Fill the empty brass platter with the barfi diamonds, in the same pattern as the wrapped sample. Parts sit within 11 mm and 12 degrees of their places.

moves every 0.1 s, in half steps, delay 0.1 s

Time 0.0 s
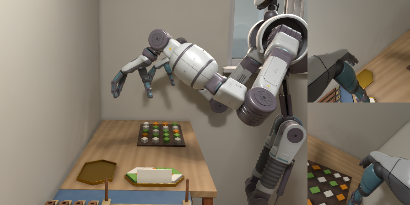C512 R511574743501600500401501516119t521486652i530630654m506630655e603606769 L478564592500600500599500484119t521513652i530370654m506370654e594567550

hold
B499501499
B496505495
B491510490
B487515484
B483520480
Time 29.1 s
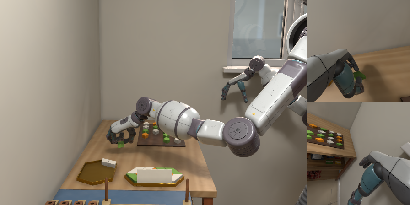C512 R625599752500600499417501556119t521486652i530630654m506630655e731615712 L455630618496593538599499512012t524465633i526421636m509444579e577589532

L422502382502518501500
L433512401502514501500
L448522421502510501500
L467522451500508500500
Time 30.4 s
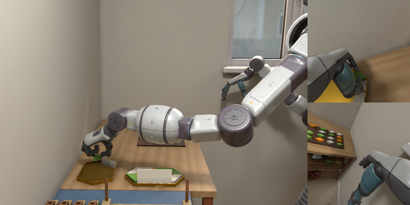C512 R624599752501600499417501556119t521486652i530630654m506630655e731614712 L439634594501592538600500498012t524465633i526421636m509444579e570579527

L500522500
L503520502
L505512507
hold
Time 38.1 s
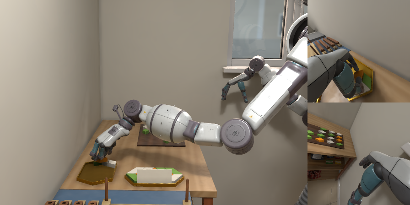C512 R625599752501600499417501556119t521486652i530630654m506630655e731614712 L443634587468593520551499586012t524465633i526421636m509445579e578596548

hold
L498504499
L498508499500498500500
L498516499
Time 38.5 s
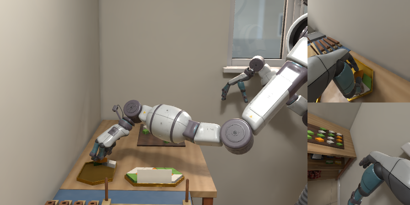C512 R624599752501600499417501556119t521486652i530630654m506630655e731614712 L443634587468593520550499586012t524465633i526421636m509445579e578596548

L499522502
L500518503
L499512504
hold
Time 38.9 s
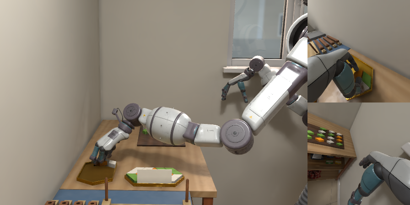C512 R624599752501600499417501556119t521486652i530630654m506630655e731614712 L443638587468593520550499587012t524465633i526421636m509445579e578597549

hold
hold
L500500500t501494498i501506497m500499500
Lt500498499i500502499
Lt500501500i500499500m500501500
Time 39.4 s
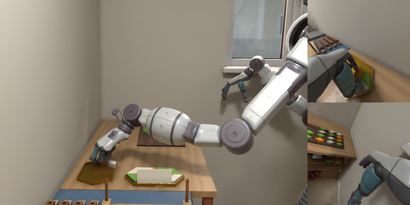C512 R624599752501600499417501556119t521486652i530630654m506630655e731614712 L442638587468593520550499587013t524465634i526421636m509444579e578597549

L500496500m500501500
L500484500t500502500i500499500
L502474501t500502500i500496500m500500503
L513472516500502500500t500504500i499494500m500500507e502498491
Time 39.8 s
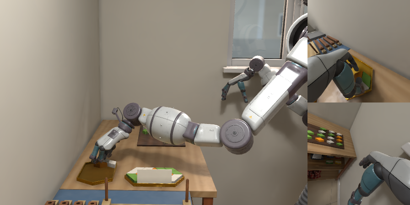C512 R624599752501600499417501556119t521486652i530630654m506630655e731614712 L443635587468593520550499587015t524467633i526419636m509445580e578596549

L531478535500506500500t500502500m500500507
L553488559500512500500m500500508
L571496579500516500500m500500507
L584502594500518500500e537530501
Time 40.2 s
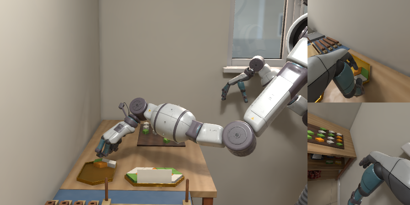C512 R624599752501600499417501556119t521486652i530630654m506630655e731614712 L452632598469592522556499583019t524469633i525414636m509446590e582600548

L589500601500518500500m500500503e535528504
L592502603501518498500e535528510
L594502604501520498500e534528514
L594500604501520498500e532524518
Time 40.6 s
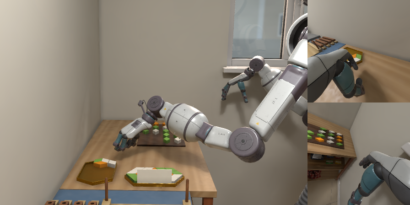C512 R624599752501600499417501556119t521486652i530630654m506630655e731614712 L471632619471592525566500575019t524469633i525414636m509446593e590606550

L594502604500520497500e530524524
L591500605501520498500e527522527
L592502606501522498500e528522529
L592500603500520500500e525520533
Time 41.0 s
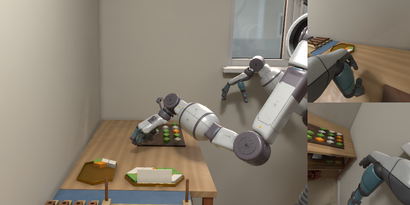C512 R624599752501600499417501556119t521486652i530630654m506630655e731614712 L490632640475592529576500565019t524469633i525414636m509446593e596610555

L592500603500520500500e524518537
L589500601501520498500e522518537
L586500598501520498500e520514539
L572510583501516498500e520514533
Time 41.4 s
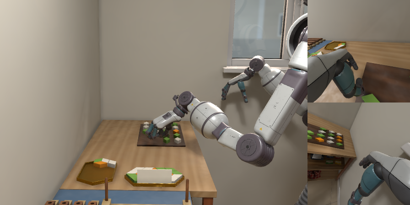C512 R625599752501600499417501556119t521486652i530630654m506630655e731614712 L509633661480593532584500554019t524469633i525414636m509446593e601614562

L554516563500512500500e517510526
L534518537
L518510519501504498500
L505504507
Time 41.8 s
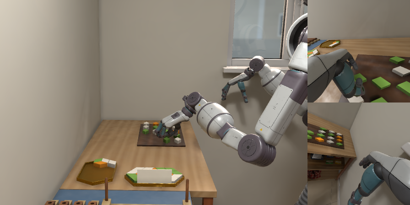C512 R625599752501600499417501556119t521486652i530630654m506630655e731614712 L517635670482593533587500549019t524469633i525414636m509446593e603616566

hold
hold
L500500500
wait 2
L500510500t500496500i501504500
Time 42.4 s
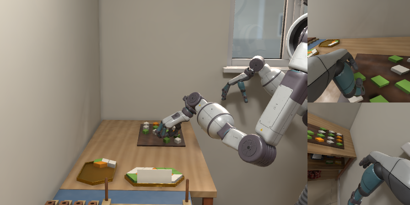C512 R625599752501600499417501556119t521486652i530630654m506630655e731614712 L517636670482593534587499549019t524469633i525414636m509446593e604616566

L500520500t500495500i501506500
L502520501500498500500
Li501506500
Lt500503499i500501499
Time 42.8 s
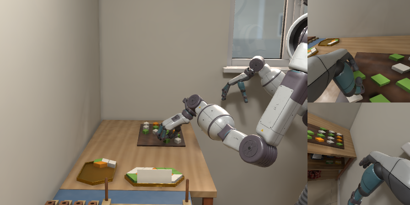C512 R624599752501600499417501556119t521486652i530630654m506630655e731614712 L517638670482592534587499549013t524465634i526419636m509446593e605616567

Lt500500498i500503498m500500499
Lt501496498i501505497m500501496
Lt501493498i501507497
L500496500m500500496
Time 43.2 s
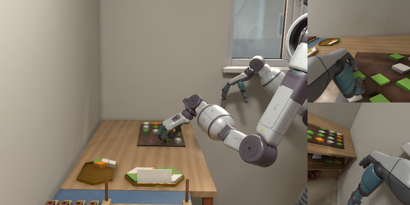C512 R624599752501600499417501556119t521486652i530630654m506630655e731614712 L517638670482592533587499549012t525466633i526421635m509447589e605616567

L498480499t500493497i501508497m500500496
L495464496m500500496
L482458484500504500500t500493497m500500496e477488487
L465466467500508500500m500500496e469482468
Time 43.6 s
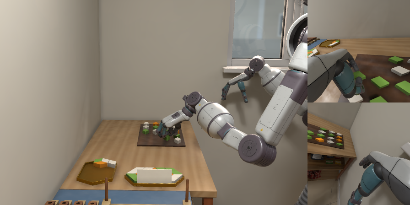C512 R625599752501600499417501556119t521486652i530630654m506630655e731614712 L515632668482592534588499548012t525466633i526421635m509446584e603615566

L437480440500510500500e465478444
L417494422500514500500m500500497e465472429
L401502406500516500500e463466415
L393498400500518500500m500499498e461458411
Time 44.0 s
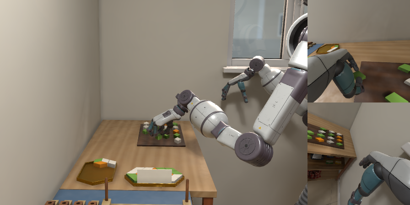C512 R624599752501600499417501556119t521486652i530630654m506630655e731614712 L501630655485593535591500540012t525465633i526421635m509446581e595610553

L391500396500520500500e460454412
L391500396502520501500m500498499e463450417
L391500396502518501500e463448425
L391496396502518501500e462444435
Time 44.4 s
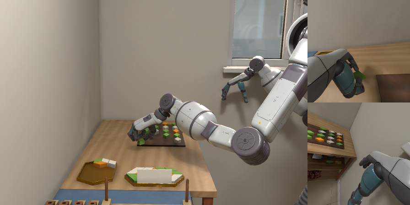C512 R624599752500600499417501556119t521486652i530630654m506630655e731614712 L476630632491593536597500526013t525465633i526421635m509444579e587600537

L391500396502518501500e462444442
L391500396502518501500
L389500395502518501500
L389500395502520501500
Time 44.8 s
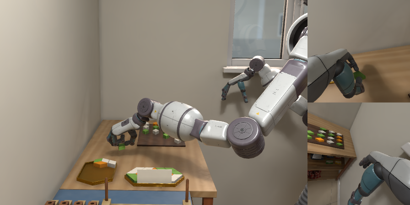C512 R625599752501600499417501556119t521486652i530630654m506630655e731614712 L454630612496593537599499513013t525465633i526421635m509444579e578588528

L391500399502518501500
L396502403500516503500
L412510418500514503500
L432516434499510502500
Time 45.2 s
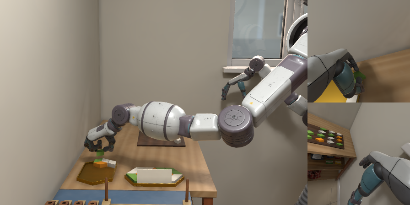C512 R624599752501600500417501556119t521486652i530630654m506630655e731614712 L435631594500592538600499501013t525465633i526421635m509444579e569578528

L458518459499506502500
L478512480
L493506492
L498502499500500500500
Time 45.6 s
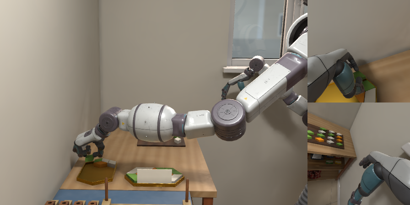C512 R624599752501600499417501556119t521486652i530630654m506630655e731614712 L431633590500593538600500499013t525465633i526421635m509444579e565576532

L500500500500500500500
hold
hold
L498506499500502500500
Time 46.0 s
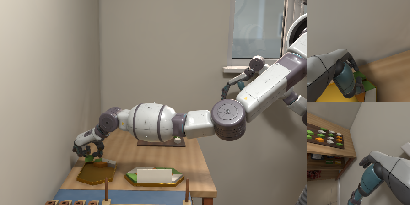C512 R624599752501600499417501556119t521486652i530630654m506630655e731614712 L431633590501592538600500499013t525465633i526421635m509444579e565576532

L498510499500504500500
L498518499500504500500
L500522500
L499520502
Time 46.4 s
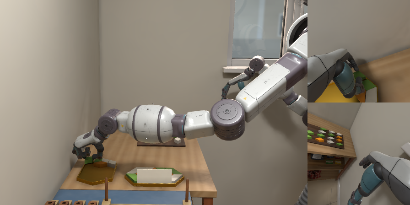C512 R624599752501600499417501556119t521486652i530630654m506630655e731614712 L431636590501592538600500497013t525465633i526421635m509444579e565576533

L498512503
hold
hold
hold
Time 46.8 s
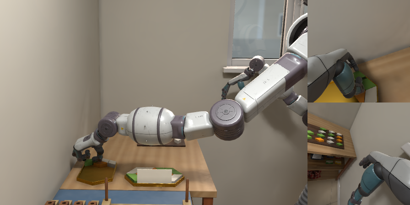C512 R624599752501600499417501556119t521486652i530630654m506630655e731614712 L430638590501592538600500497013t525465633i526421635m509444579e565577534

L498502499t500497499i501504499
Lt501500500i500501500
Lt500501500i500499500
L500496500
L500484500t500502500i500498500
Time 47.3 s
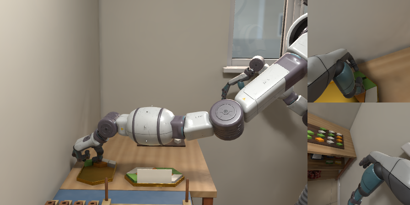C512 R624599752501600499417501556119t521486652i530630654m506630655e731614712 L430638590501592538600500497014t525466633i526420635m509444579e565576535

L502472504t499503500i499496500m500501503
L512472520500502500500t499503500i499495500m500501508
L526480541500506500500m500502509
L541490568500510500500i500498500m500501509
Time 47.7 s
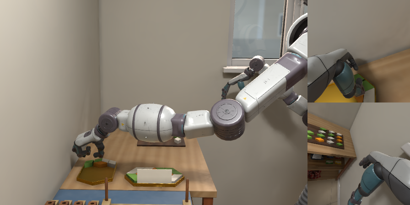C512 R625599752501600499417501556119t521486652i530630654m506630655e731614712 L433633594502593538600500495019t524469633i525415635m509446586e566577533

L553496591500512500500m500500506e514518498
L564500609501512498500e515522504
L569500616501514498500e514524511
L572500618501514498500e514526521
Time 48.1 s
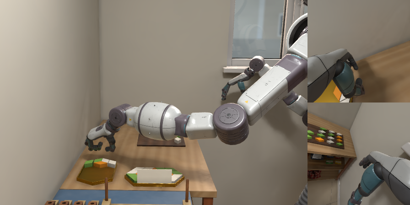C512 R625599752501600499417501556119t521486652i530630654m506630655e731615712 L445633614505593538599500487019t524470633i525415635m509446592e569581533

L572498618500514500500m500500501
L571498620500516500500
L571502620501516498500
L571500620501516498500
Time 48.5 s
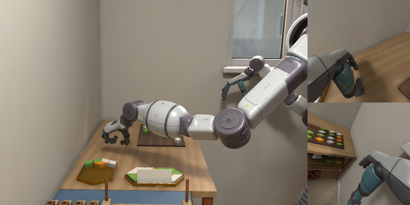C512 R625599752501600499417501556119t521486652i530630654m506630655e731614712 L460633638509593537597500477019t524470633i525415635m509446593e571586540

L571500620500514500500
L570498619500514500500
L571500620501514498500
L571500620501516498500e501514557
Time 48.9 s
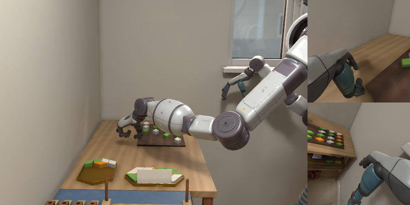C512 R625599752501600500417501556119t521486652i530630654m506630655e731614712 L476632666513593536594500466019t524470633i525415635m509446593e572591551

L574502619500516500500
L571498617500514500500
L572498618500514500500
L571500617500514500500
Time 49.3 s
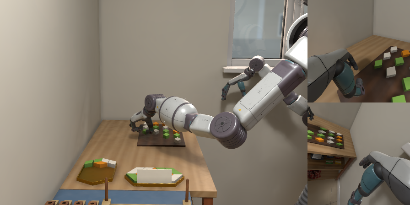C512 R624599752501600500417501556119t521486652i530630654m506630655e731614712 L489633687516593534591500458019t524470633i525415635m509446593e573594564

L566502613500514500500
L555508595500512500500
L544516573500508500500
L527514544
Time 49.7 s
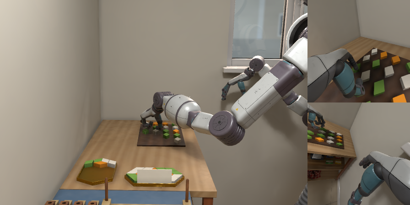C512 R625599752501600499417501556119t521486652i530630654m506630655e731614712 L501634707519593532587500450019t524470633i525415635m509446593e575596578

L514510521503502500500
L505504507
L502504501500502500500
L500500500
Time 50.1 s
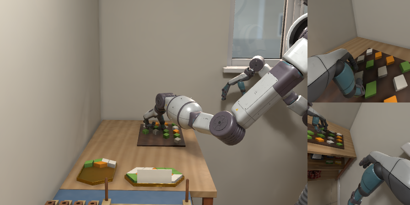C512 R624599752501600500417501556119t521486652i530630654m506630655e731614712 L503636710519593533586500449019t524470633i525415635m509446593e576597580

hold
hold
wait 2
L500510500t500496500i500504500e498498496
L501520498501500498500t500495500i500505500
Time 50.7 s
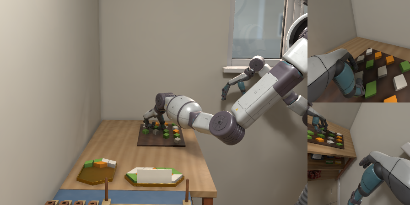C512 R625599752501600499417501556119t521486652i530630654m506630655e731614712 L503636709519593532586500449019t524470633i525415635m509446593e575596580

L501518498i500505500
Lt500497500i501505500
Lt500503500i500501500
Lt501500498i501503498m500500499
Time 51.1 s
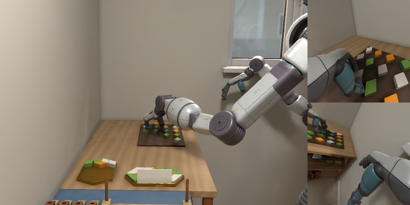C512 R624599752501600499417501556119t521486652i530630654m506630655e731614712 L503638709520592533586500449013t524466634i526420636m509446593e576597580

Lt501496497i501505497m500501496
Lt501492497i501508497
L500496500m500500496
L500480500m500500496
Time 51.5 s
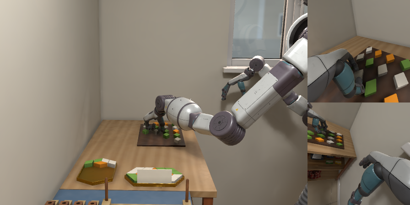C512 R624599752501600499417501556119t521486652i530630654m506630655e731614712 L504638709520592533586500449013t525466633i526420635m509447589e576597580

L498464496m500500496
L492456478500498500500m500500496
L482466452500494500500
L470482418500490500500t500493497m500500496
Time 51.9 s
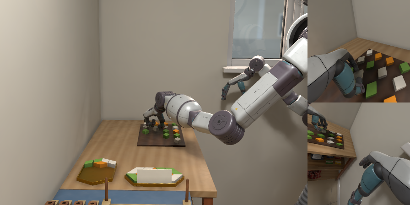C512 R625599752501600499417501556119t521486652i530630654m506630655e731614712 L502631707519592533587500450013t525466633i526420636m509446584e574596576

L460494389498488499500
L452500370498486499500m500500497
L448500362500484500500m500499498e503490396
L447500357500484500500
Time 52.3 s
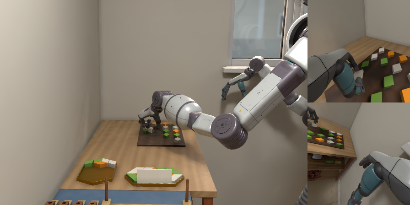C512 R624599752500600499417501556119t521486652i530630654m506630655e731614712 L493630680515593535591500460013t525466634i526420636m509446580e575595557

L446500355500484500500m500498498
L447500357501484498500
L448502359500484500500
L446500358498484499500
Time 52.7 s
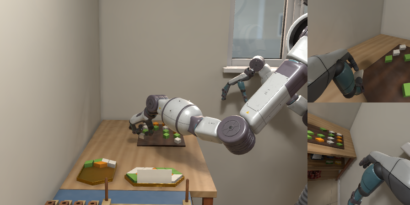C512 R625599752500600499417501556119t521486652i530630654m506630655e731614712 L483630655512592537595500469014t525466634i526420636m509444578e577592537

L447502357498484499500
L447500357500484500500e512466417
L449502358500484500500
L446500358500482500500
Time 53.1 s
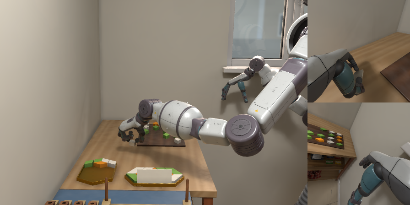C512 R624599752500600499417501556119t521486652i530630654m506630655e731614712 L472630626508592537598500480014t525466634i526420636m509444578e580585521

L446502358498482499500
L449500361497484500500
L450502366497484500500
L460510387500486500500
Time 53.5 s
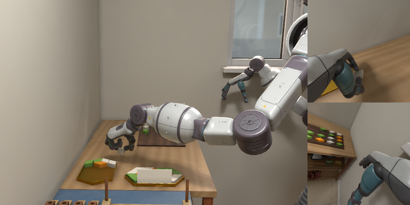C512 R624599752500600499417501556119t521486652i530630654m506630655e731614712 L461630597504593538600500492014t525466634i526420636m509444578e582579509

L468520411500490500500
L481518447499494502500
L488512473
hold
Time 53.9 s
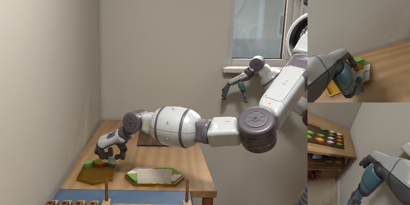C512 R624599752501600499417501556119t521486652i530630654m506630655e731614712 L455633581501592538600500498014t525466634i526420636m509444578e583577506

L500502497
hold
hold
hold
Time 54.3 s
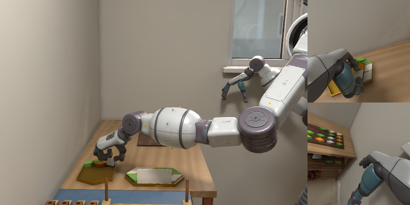C512 R624599752501600499417501556119t521486652i530630654m506630655e731614712 L455633580501593538600500498014t525466634i526420636m509444578e583577506

L500506500500498500500
L500514500
L500526500500498500500
L500530500
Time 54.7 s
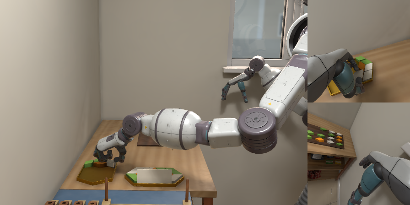C512 R625599752501600499417501556119t521486652i530630654m506630655e731614712 L454636580500593538600500499014t525466634i526420636m509444578e583578507

L502526501
L504514501
hold
Lt499493497i502509496
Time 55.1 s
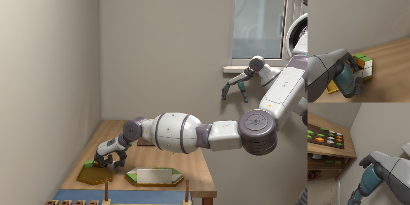C512 R624599752501600499417501556119t521486652i530630654m506630655e731614712 L455640580500593538600500499014t525466634i526420636m509444578e584580508

hold
hold
L500502500t500495498i501507497
Lt500498499i500502499
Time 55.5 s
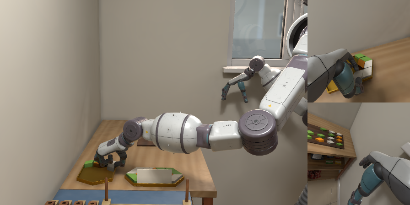C512 R624599752501600499417501556119t521486652i530630654m506630655e731614712 L455640580500593538600500499014t524466634i527420636m509444578e584580508

Lt501500500i499500500
L500498500t500501500i500499500
L500486500t500502500i500499500
L500474503t500502500i500498500
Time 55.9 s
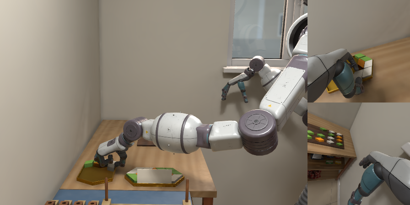C512 R624599752501600499417501556119t521486652i530630654m506630655e731614712 L455639580500593538600500499015t524467634i526419636m509444578e584579507

L510466520500498500500t500504500i499495500m500501506e497490490
L523468541500494500500t500502500m500501507
L540480569500490500500m500500507
L552490592500488500500m500500507
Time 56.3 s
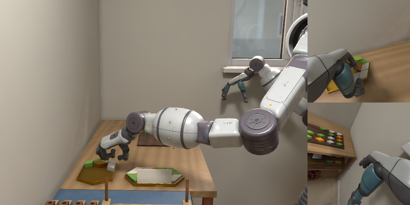C512 R624599752501600500417501556119t521486652i530630654m506630655e731615712 L459633588498593538600500503020t524470634i525415636m509445585e585580507

L565500612500486500500m500500507
L568500620500484500500m500501505
L570502624498484499500
L569500623498484499500m500500501e515556575
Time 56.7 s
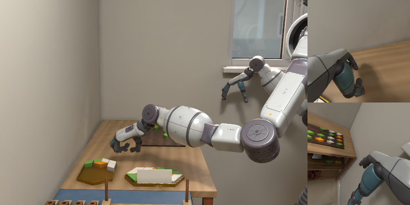C512 R625599752501600500417501556119t521486652i530630654m506630655e731615712 L473633611495593537599500514019t524470634i525415636m509446592e589592518

L569500623500484500500e514552580
L569500623501484498500e515552588
L571504623500484497500e516554596
L570500624498484499500e515548601
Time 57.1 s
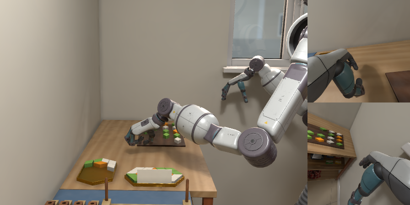C512 R625599752501600499417501556119t521486652i530630654m506630655e731614712 L487633635491592537597499526020t524470634i525415636m509445592e593603535

L570498624500484500500e515542606
L570500624500484500500e517538610
L570502624498484499500e519534614
L569502623498484499500e520528617
